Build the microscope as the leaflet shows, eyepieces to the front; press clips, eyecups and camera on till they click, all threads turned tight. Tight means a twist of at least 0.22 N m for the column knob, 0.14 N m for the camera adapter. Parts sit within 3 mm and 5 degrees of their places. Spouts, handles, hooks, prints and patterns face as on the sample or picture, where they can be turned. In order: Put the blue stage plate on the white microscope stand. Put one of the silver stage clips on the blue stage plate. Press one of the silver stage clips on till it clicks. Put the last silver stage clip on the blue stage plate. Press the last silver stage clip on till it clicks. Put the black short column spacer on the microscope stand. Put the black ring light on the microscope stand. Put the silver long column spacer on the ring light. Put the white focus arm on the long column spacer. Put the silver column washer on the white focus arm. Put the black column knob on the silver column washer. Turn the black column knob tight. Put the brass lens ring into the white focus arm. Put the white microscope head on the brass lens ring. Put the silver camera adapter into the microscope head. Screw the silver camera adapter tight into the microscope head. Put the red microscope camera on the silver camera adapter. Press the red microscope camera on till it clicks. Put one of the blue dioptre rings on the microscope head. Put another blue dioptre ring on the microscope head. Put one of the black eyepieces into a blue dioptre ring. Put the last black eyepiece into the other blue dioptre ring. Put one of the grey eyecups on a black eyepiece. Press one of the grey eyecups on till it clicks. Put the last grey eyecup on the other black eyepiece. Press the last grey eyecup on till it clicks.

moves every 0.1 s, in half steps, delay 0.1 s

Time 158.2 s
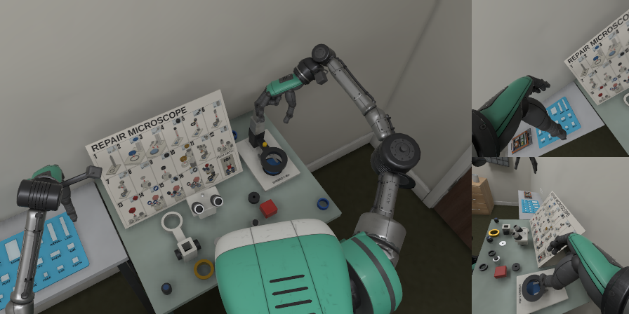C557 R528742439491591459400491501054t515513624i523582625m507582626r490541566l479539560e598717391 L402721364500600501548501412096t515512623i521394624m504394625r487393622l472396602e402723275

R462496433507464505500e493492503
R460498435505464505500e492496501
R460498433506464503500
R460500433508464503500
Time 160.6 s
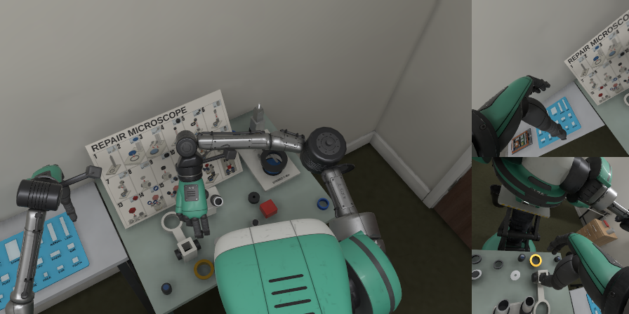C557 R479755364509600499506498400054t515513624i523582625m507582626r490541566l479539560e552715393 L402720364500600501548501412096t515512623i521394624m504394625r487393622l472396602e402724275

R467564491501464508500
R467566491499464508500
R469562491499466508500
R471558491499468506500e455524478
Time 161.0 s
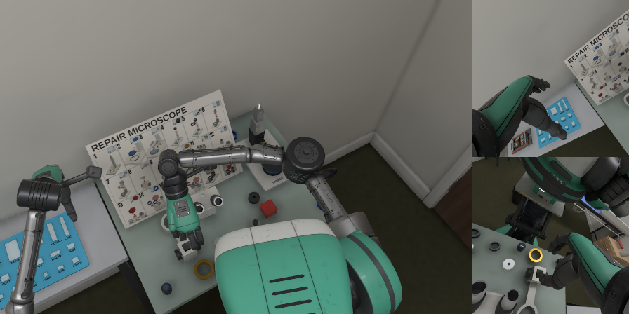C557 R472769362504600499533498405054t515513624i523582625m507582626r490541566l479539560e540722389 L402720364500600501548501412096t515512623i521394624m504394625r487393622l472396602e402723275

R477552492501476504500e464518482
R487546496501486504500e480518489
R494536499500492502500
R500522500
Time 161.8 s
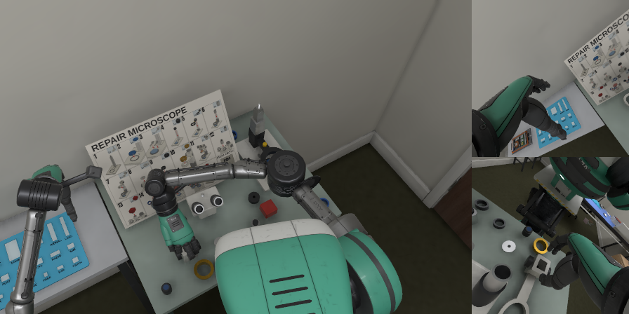C557 R467784361500600499550499414054t515513624i523582625m507582626r490541566l479539560e532729385 L402721364500600501548501412096t515512623i521394624m504394625r487393622l472396602e402723275

hold
hold
R500504500
R500510502
R500522502500500502500
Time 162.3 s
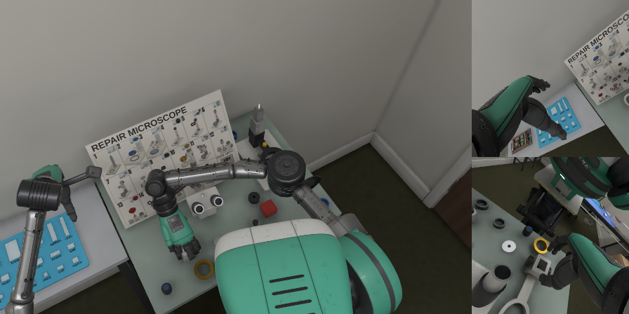C557 R467785361500600499550499414054t515513624i523582625m507582626r490541566l479539560e532729385 L402720364500600501548501412096t515512623i521394624m504394625r487393622l472396602e402723275

R500530502
R500534500
R500532500
R500522500
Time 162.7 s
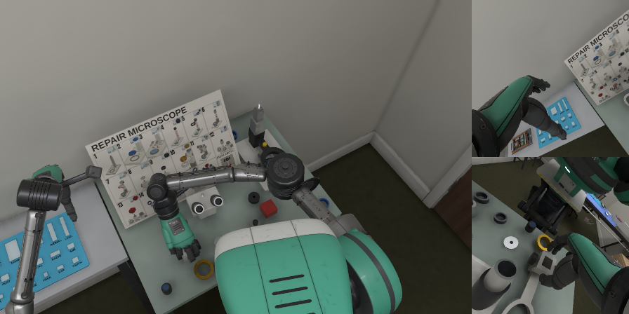C557 R467791361500600499550499414054t515513624i523582625m507582626r490541566l479539560e532732385 L402720364500600501548501412096t515512623i521394624m504394625r487393622l472396602e402723275

R500512500
R500504500
hold
Rt500504500i500497500m500497499
Rt500506500i500495500m500495499
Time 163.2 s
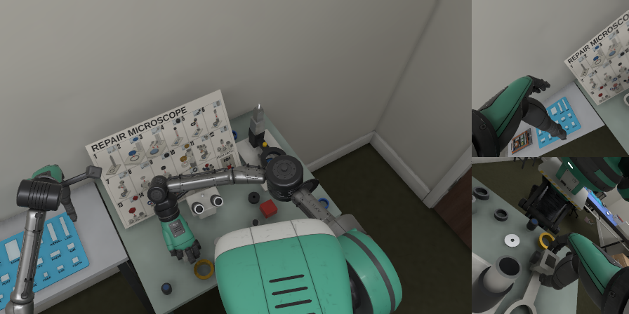C557 R466794361500600499550499414054t515513624i523581625m507581625r490541566l479539560e532734385 L402720364500600501548501412096t515512623i521394624m504394625r487393622l472396602e402723275

Rm500495500
Rt500504500i500495500m500496500
Rt500503500i500495500m500496500
Rt500503500m500495500
Rt500500501i501500500m499500500
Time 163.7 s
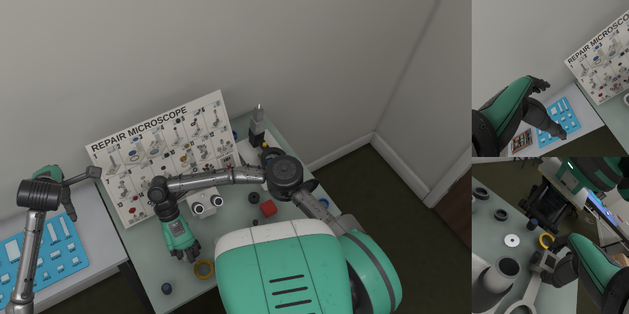C557 R466794361500600499550500414042t515518624i523575625m507575625r490541566l479539560e532734385 L402720364500600501548501412096t515512623i521394624m504394625r487393622l472396602e402723275

Rt501513498i500495499m500495499r500500498l500500499
Rt502527493i499488497m499489496r500500497l500500497
Rt503535488i498483496m500484495l501500497
Rt503533489r500500497
Rt503534489i498481496m500482495r500500497l501501497
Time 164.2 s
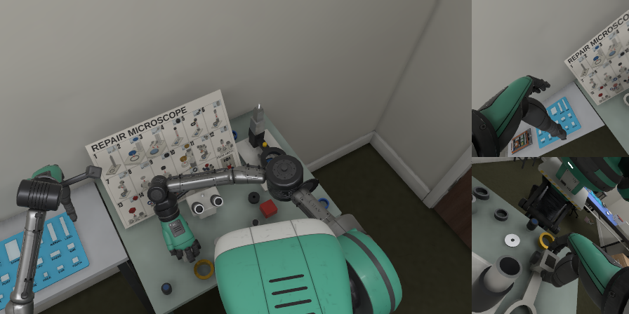C557 R466794362500600499550500413038t515521624i524574625m506574625r491540564l479539557e532734385 L402721364500600501548501412096t515512623i521394624m504394625r487393622l472396602e402723275

hold
Rt503534488m499482494r499500497l500500498
Rr499500497l500500498
hold
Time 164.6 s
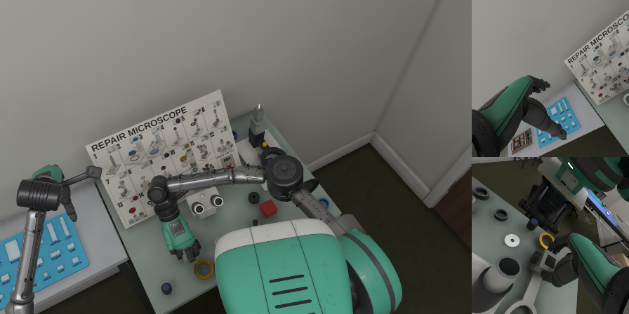C557 R466794361500600499550499414038t515521624i524574625m507574625r490540561l479540554e532734385 L402720364500600501548501412096t515512623i521394624m504394625r487393622l472396602e402723275

R500496500t504535488m499483494r500501497l500501498
R500490500e500488502
R500476498
R500464498500502500500r500501499l500501499
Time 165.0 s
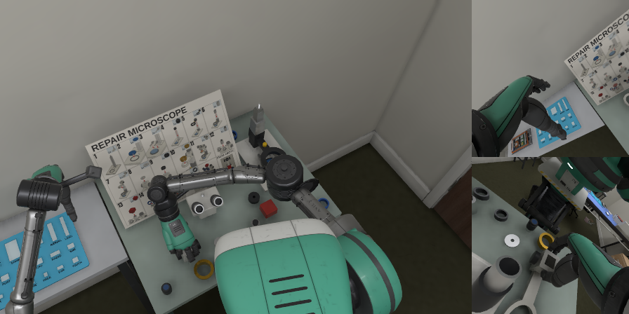C557 R466793362500600499550499414038t515521624i524574625m506574625r490541557l479540552e532733385 L402721364500600501548501412096t515512623i521394624m504394625r487393622l472396602e402724275

R494450499500510500500
R487440496500520500500
R481434493500528500500r500501499e506470503
R479430492500532500500e506466503
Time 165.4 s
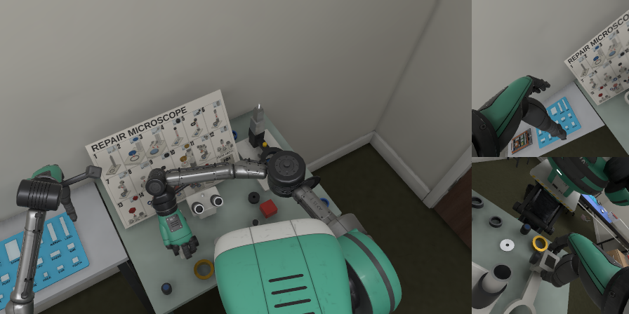C557 R465784361500600499544499410038t515521624i524574625m506574625r490542557l478541551e533730386 L402720364500600501548501412096t515512623i521394624m504394625r487393622l472396602e402724275

R477428494500536500500e506464501
R475426494500538500500
R473426492502538502500
R475428492502536500500
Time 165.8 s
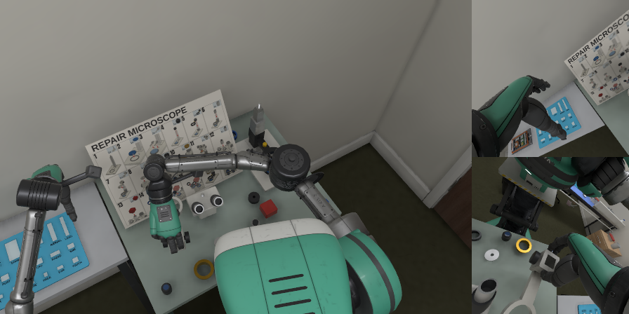C557 R460769360500600499519499402038t515521624i524574625m506574625r490542556l478541551e534722386 L402720364500600501548501412096t515512623i521394624m504394625r487393622l472396602e402723275

R475424492500536500500e507460497
R475424492500538500500
R475428494500538500500
R476430496500536502500
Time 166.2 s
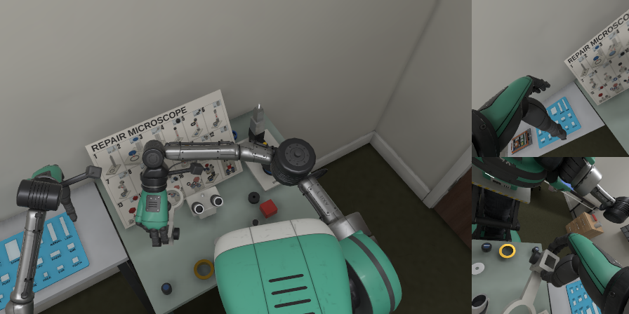C557 R455755358500600499495499400038t515521624i524574625m506574625r490542556l478541551e535715385 L402721364500600501548501412096t515512623i521394624m504394625r487393622l472396602e402724275

R484436501500536502500e514466498
R492442513500538500500e520464501
R502452525500538500500e531470507
R511464534502536500500e540476513
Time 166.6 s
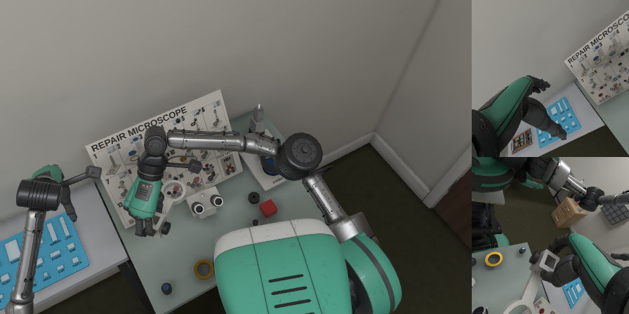C557 R451741358499600499468498405038t515521624i524574625m506574625r490542556l478541551e537708385 L402720364500600501548501412096t515512623i521394624m504394625r487393622l472396602e402724275

R519472546502536500500e550480514
R527482555500538500500e558484518
R532488562500538500500
R536490567502536500500
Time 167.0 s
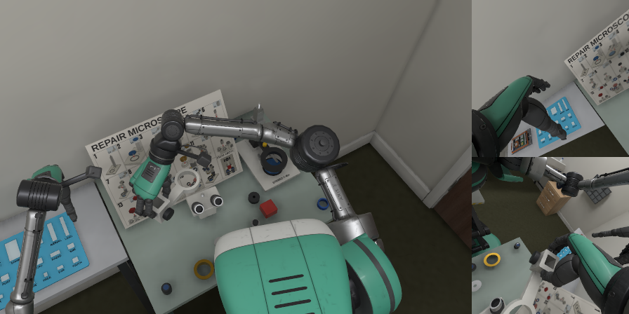C557 R453734366499600499443499418038t515521624i524574625m506574625r490542556l478541551e547704388 L402721364500600501548501412096t515512623i521394624m504394625r487393622l472396602e402724275

R538494567500536498500
R538492567500536498500
R538492567502538498500e556490505
R538492567502538500500e557486501
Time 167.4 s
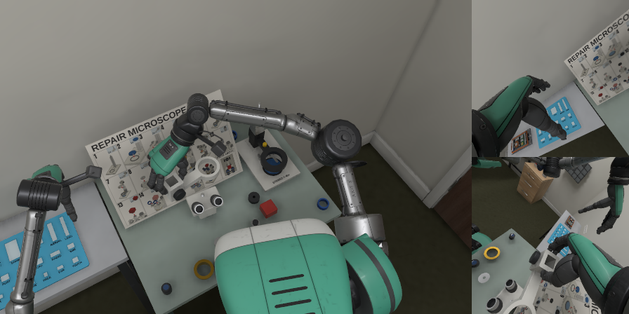C557 R462733383499600499421499439038t515521624i524574625m506574625r490542556l478541551e560703391 L402721364500600501548501412096t515512623i521394624m504394625r487393622l472396602e402723275

R538492567500536500500e551492500
R538492567500536500500e545494499
R536492567500538498500e541492497
R536490567502538498500e541492495
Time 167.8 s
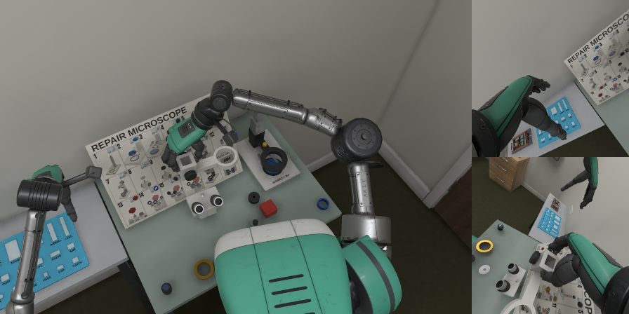C557 R470732397499600499407499463038t515521624i523574625m506574625r490542556l478541551e571701391 L402721364500600501548501412096t515512623i521394624m504394625r487393622l472396602e402724275

R538490565502536498500e535494496
R538492565500536500500e533496495
R536492567500536500500e527494494
R536494567500538498500e526492492
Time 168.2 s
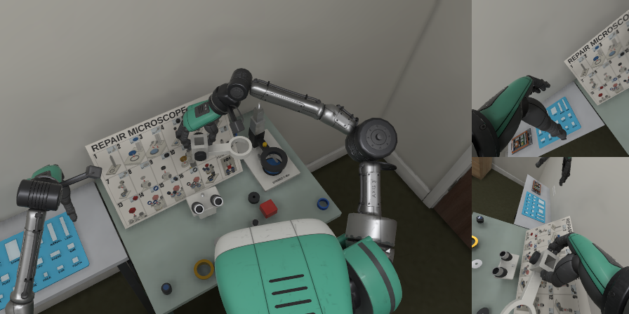C557 R477731412499600499400499490038t515521624i524574625m506574625r490542556l478541551e579700391 L402720364500600501548501412096t515512623i521394624m504394625r487393622l472396602e402723275

R536490567502538498500t502535487r499501500e521492493
R538492567502536498500e519494493
R538492567500536500500e515494494
R536492567500538500500e511496496
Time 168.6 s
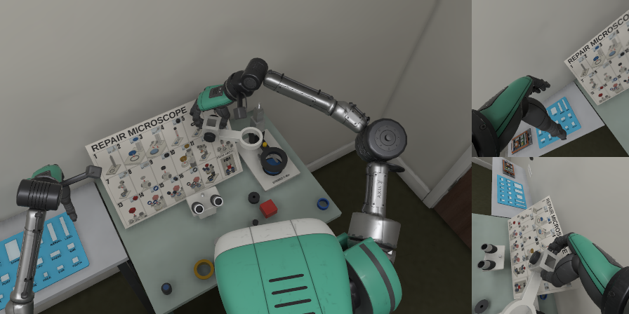C557 R485730426499600500402499518038t515521624i524574625m506574625r490543556l478541551e584699389 L402720364500600501548501412096t515512623i521394624m504394625r487393622l472396602e402723275

R536490567500538498500e505492495
R538494565500536498500e503494496
R539492561502536500500e505490495
R543492558502538500500
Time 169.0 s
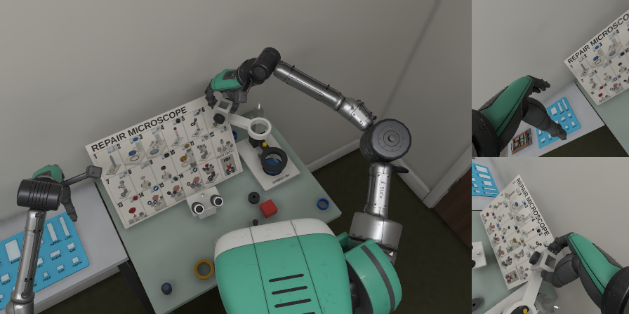C557 R493729441499600499410500544038t514521624i523574625m506574625r489543556l478541551e585698389 L402721364500600501548501412096t515512623i521394624m504394625r487393622l472396602e402724275

R548492553500538498500
R553494545500538498500
R559494538500536498500
R562496532500536500500
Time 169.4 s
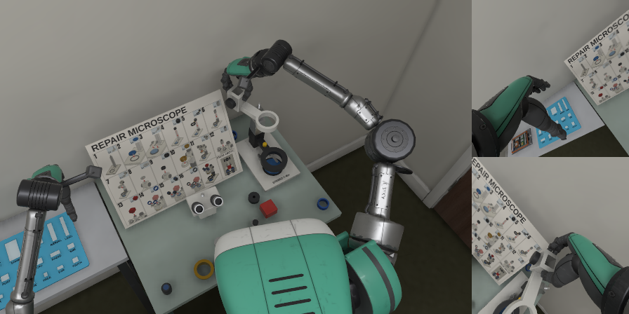C557 R503728453499600500426500567038t514521624i523574625m506574625r489543556l478541551e588697388 L402720364500600501548501412096t515512623i521394624m504394625r487393622l472396602e402724275

R563500525500534500500e530496489
R558504518500530498500e529494486
R541516511500520498500e524502492
R524530504500512498500e517506497
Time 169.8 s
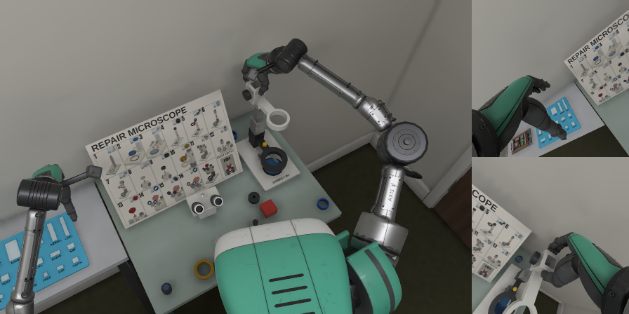C557 R516729459499600500445499584038t514521624i523574625m506574625r489543556l478541551e594697385 L402720364500600501548501412096t515512623i521394624m504394625r487393622l472396602e402724275

R510526502
R502512500t504535488
R498502498
hold
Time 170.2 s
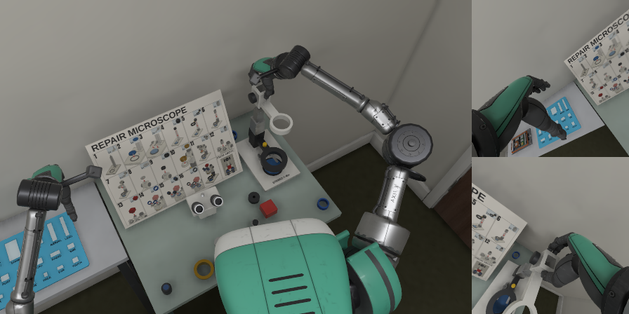C557 R519734460500600500450500586038t514521624i523573625m506574625r489543556l478541551e597698385 L402721364500600501548501412096t515512623i521394624m504394625r487393622l472396602e402724275

hold
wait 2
R500500498
R500506498498500500500
R500514498
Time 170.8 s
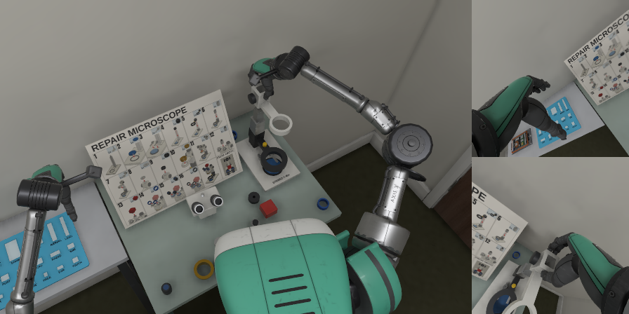C557 R519734460500600500450500586038t515521624i523573625m506574625r489543556l478541551e597698385 L402720364500600501548501412096t515512623i521394624m504394625r487393622l472396602e402724275

R499520496
R499526496500502500500
R498530498
R500534498
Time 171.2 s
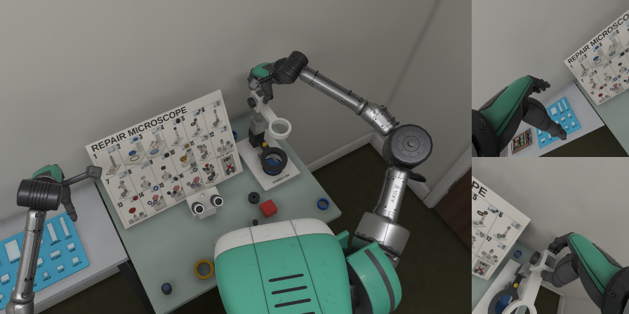C557 R519739459500600500450500587038t515521624i523573625m506574625r489543556l478541551e598699385 L402720364500600501548501412096t515512623i521394624m504394625r487393622l472396602e402724275

R500538498
R500540498
R500540498
R500534498
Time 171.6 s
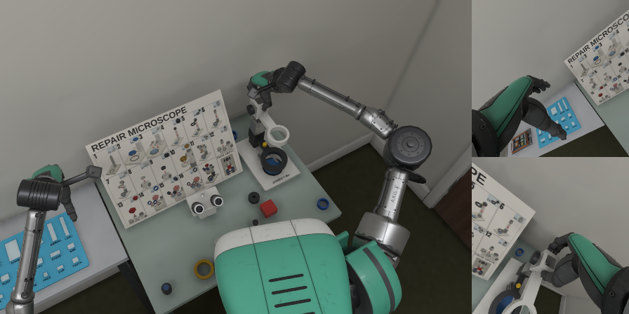C557 R519748459500600500451500587038t515521624i523573625m506574625r489543556l478541551e599702386 L402720364500600501548501412096t515512623i521394624m504394625r487393622l472396602e402724275

R500526498
R500516498
R500508498
hold
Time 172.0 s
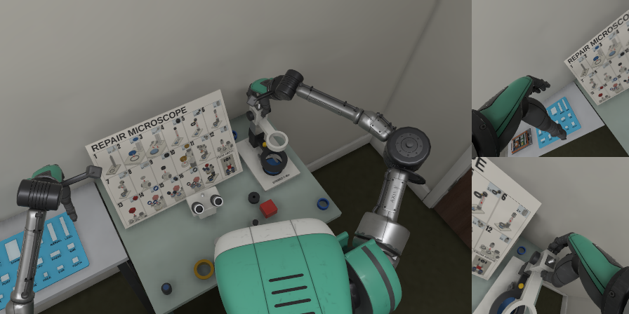C557 R518754459500600500450500587038t515521624i523573625m506574625r489543556l478541551e599705387 L402720364500600501548501412096t515512623i521394624m504394625r487393622l472396602e402724275

hold
R500498500498500500500
hold
Rt505535487
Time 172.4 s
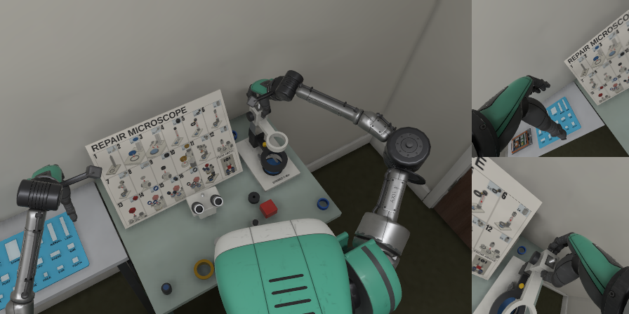C557 R518755459499600499450500587038t515521624i523573625m506574625r489543556l478541551e599705387 L402720364500600501548501412096t515512623i521394624m504394625r487393622l472396602e402724275

hold
R502500498500500500500t503527492i498486497m500487496
Rt500510498i499495499m500496499
Rt499500500i500501500m500501500
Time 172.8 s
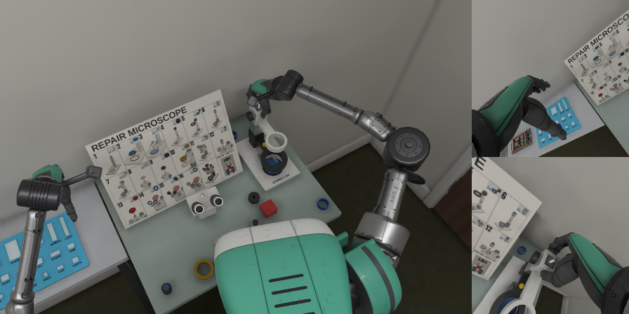C557 R518755459499600499450500587038t516521624i523574625m506574625r489543556l478541551e599705387 L402720364500600501548501412096t515512623i521394624m504394625r487393622l472396602e402724275

Rt499499500m500501500
Rt499498500i500502500m500502500
Rt500498500i500502500m500502500
Rt500494500i500506500m500505500r500499501l500499501
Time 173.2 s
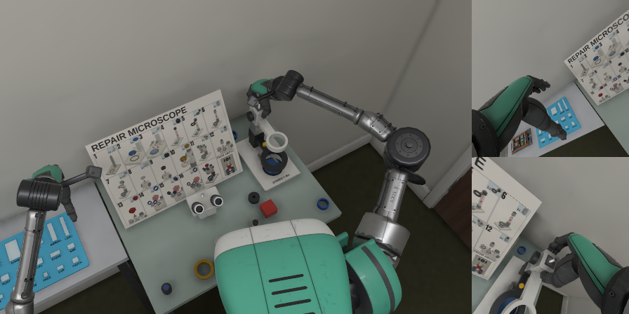C557 R519755459499600499450500587043t515518624i523576625m506576625r489543556l478541551e600705387 L402720364500600501548501412096t515512623i521394624m504394625r487393622l472396602e402724275

Rt500493500i500506500m500507500r500500503l501498503
Rt500495500i500504500m500504500r500499504l501498505
Rt500498500i500501500m500501500r500499503
Rr501497504
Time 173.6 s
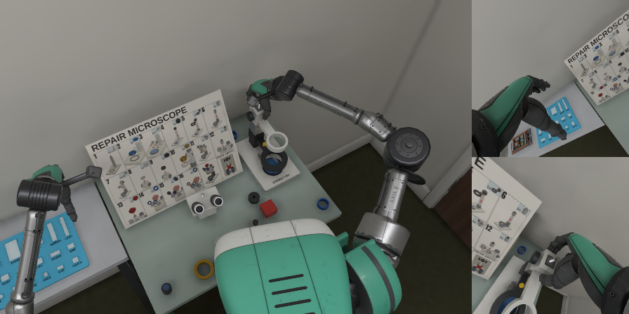C557 R519755459499600499450500587055t515512624i523582625m506582625r490542559l479539554e599705387 L402720364500600501548501412096t515512623i521394624m504394625r487393622l472396602e402724275

Rt500501500r500498504l500500502
hold
Rr500500502l500500502
Rr500500502
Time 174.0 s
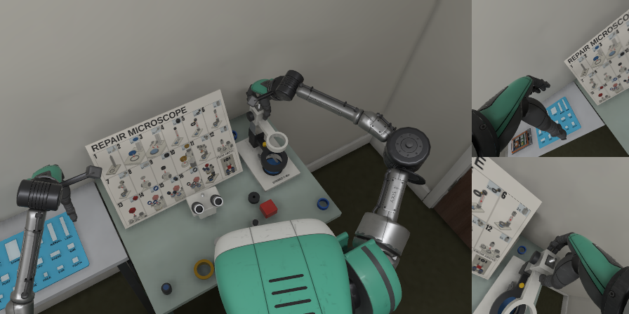C557 R519755459499600499450500587054t515512624i523582625m506581625r490540564l478539557e599705387 L402720364500600501548501412096t515512623i521394624m504394625r487393622l472396602e402724275

Rl501500502
R500494498r500500502
R502488498
R502480498
R500472500
